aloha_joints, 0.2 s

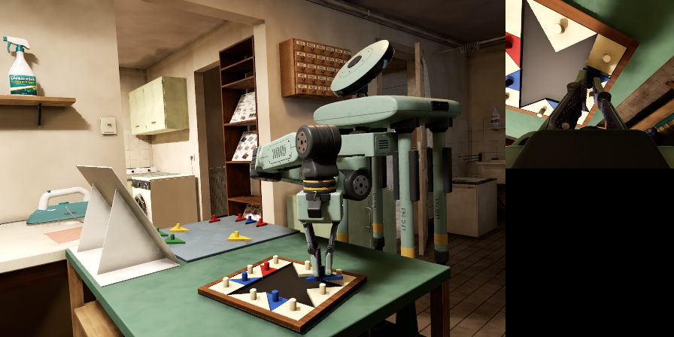R joints 10 104 -84 82 -77 98 39, 706 309 53, 0 0 -100, -58 81 0, 9. Torso joints 580. Base. Camera 1194 773 294, -58 -81 -6, -81 58 -5
[0.168, 1.818, -1.458, 1.432, -1.341, 1.711, 0.675, 0.07, 0.580, 0.000, 0.000, 0.000]

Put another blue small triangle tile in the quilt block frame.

[0.171, 1.804, -1.470, 1.443, -1.351, 1.694, 0.690, 0.00, 0.580, 0.000, 0.000, 0.000]
